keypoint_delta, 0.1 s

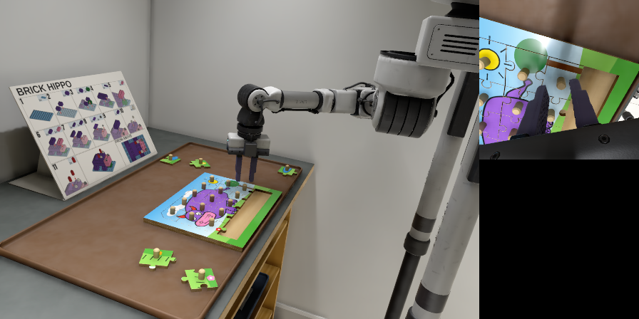R 58 423 994, 1 100 1, 99 -1 14, 27. Base. Camera 482, 4 35 94, 99 -10 0

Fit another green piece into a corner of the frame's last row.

R473495521500499499500499503 B500500500
